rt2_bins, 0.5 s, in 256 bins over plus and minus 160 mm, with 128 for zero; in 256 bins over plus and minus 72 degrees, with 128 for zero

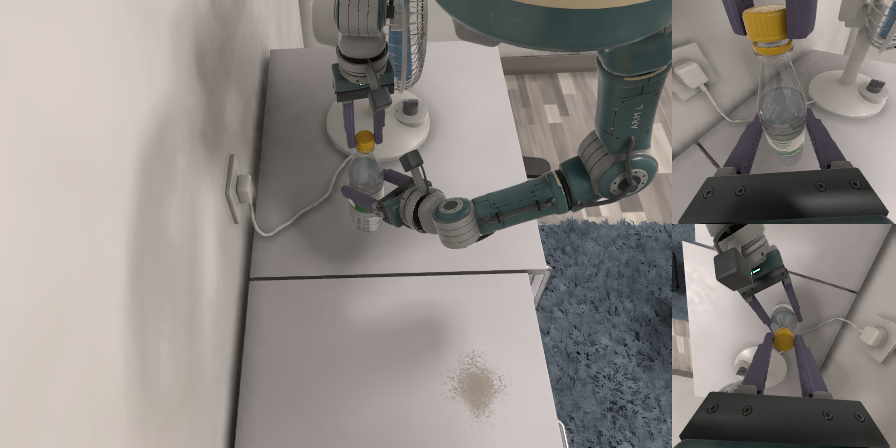R 299 89 1091, 0 0 -100, 99 17 0, 30. L 304 85 976, 57 -70 -43, -78 -63 -1, 56. Camera 303 762 1813, 5 -58 -82, -100 0 -6

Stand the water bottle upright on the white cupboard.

0 128 127 127 128 128 29 255 128 128 128 128 128 128 96
